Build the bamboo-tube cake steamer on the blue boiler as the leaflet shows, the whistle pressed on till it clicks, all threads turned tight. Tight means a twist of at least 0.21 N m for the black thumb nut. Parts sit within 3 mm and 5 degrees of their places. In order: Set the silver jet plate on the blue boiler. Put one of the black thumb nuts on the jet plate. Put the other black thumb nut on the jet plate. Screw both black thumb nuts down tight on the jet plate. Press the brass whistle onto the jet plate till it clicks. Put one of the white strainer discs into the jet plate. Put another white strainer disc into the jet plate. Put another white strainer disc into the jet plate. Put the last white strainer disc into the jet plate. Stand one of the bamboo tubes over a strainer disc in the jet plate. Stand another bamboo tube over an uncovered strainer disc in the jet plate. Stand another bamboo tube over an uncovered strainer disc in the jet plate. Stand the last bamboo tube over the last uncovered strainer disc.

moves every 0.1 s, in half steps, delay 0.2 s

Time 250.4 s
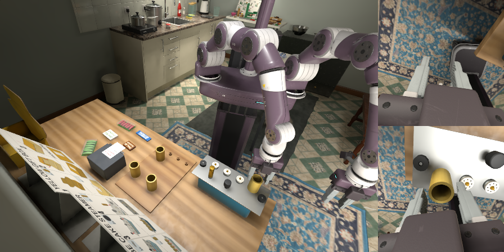C540 R575650358500600500404500526052e556544403 L631647333500600500408500539038e627538378

R393512555
R384530560
R383534561
R384534563
R384534563
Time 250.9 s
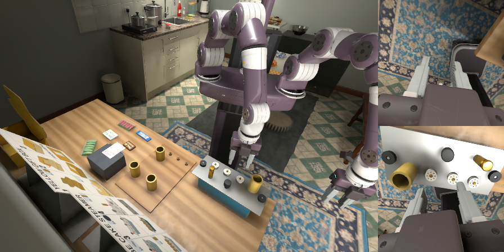C540 R554642368501600499404501526052e544531409 L631647333500600500408500539038e627538378

R384536563
R383536561
R383534561
R382534564
R383536566
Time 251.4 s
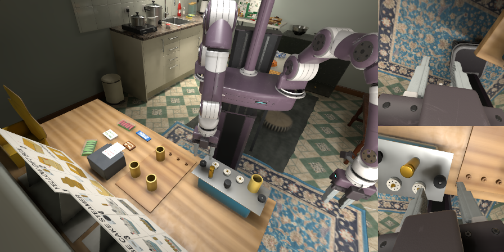C540 R522651384501600500404501526052e524531411 L631647333500600500408500539038e627538378

R384536563501500502503
R384534563
R395532558
R418526546500500504500
R445518532
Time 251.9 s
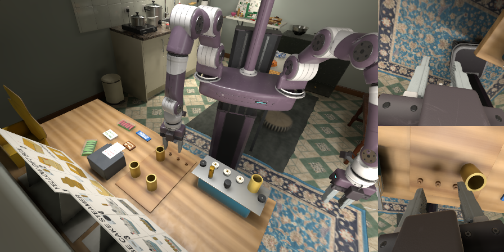C540 R491660400502600500404502526055e499537416 L631647333500600500408500539038e627538378

R475508516
hold
hold
hold
R501524502
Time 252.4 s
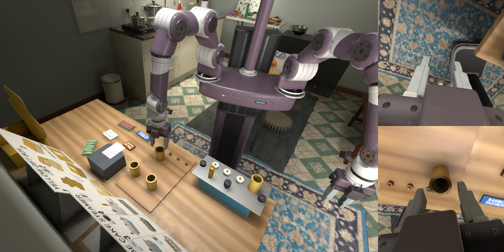C540 R478663407500600500403500526055e490540421 L631647333500600500408500539038e627538378

R502544503500502500500
R501550502
R500544500
R501530502
R502514503500500500477
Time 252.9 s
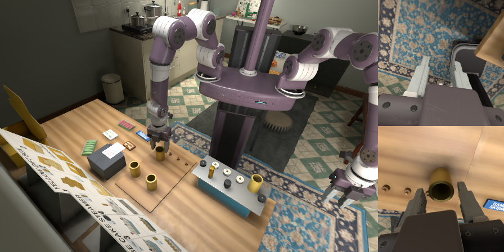C540 R478671407500600500404500527055e488547418 L631647333500600500408500539038e627538378

hold
R499502503
hold
R500498500
R508474497
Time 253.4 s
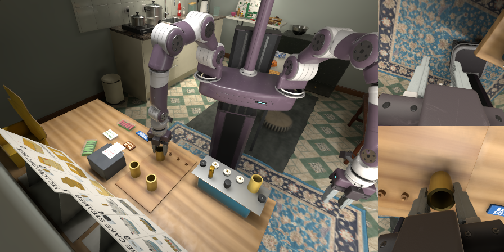C540 R478675407500600500404500527041e487551417 L631647333500600500408500539038e627538378

R519448493498498501500
R548428479500490500500
R579422465502484499500
R600432452502482499500
R611446448501480497500
